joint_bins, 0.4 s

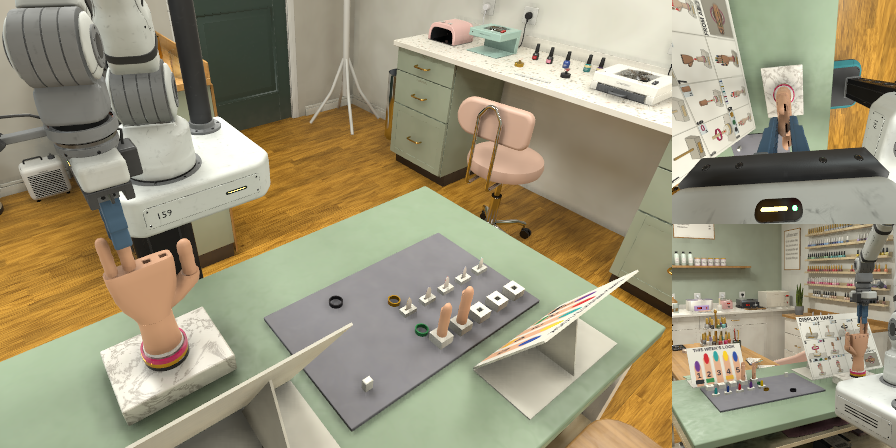R joints 22 10 119 0 52 68, 445 -160 1135, -1 0 -100, -100 1 1, 16. Torso joints 601. Base. Camera 975 -214 1478, -66 48 -58, 59 81 0

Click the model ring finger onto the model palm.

128 128 128 128 127 128 71 128 128 128 128
